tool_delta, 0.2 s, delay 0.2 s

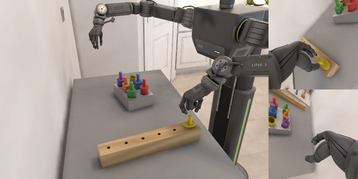R -222 371 1244, 0 100 0, -30 0 -95, 48, tips 13 9 105, 20 70 106, 5 70 105, -8 34 55, -18 33 50. L 199 473 695, 0 100 0, 100 0 8, 28, tips 13 -19 104, 20 -60 105, 6 -60 105, -9 -34 55, -18 -33 50. Base. Camera 610, -2 47 88, 100 4 0

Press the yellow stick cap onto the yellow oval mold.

R500500500500500500501t500499500i500500500m500500500r500500500l500500500 L501499508500500500501t500500500i500501500r500500500l500500500 B500500500
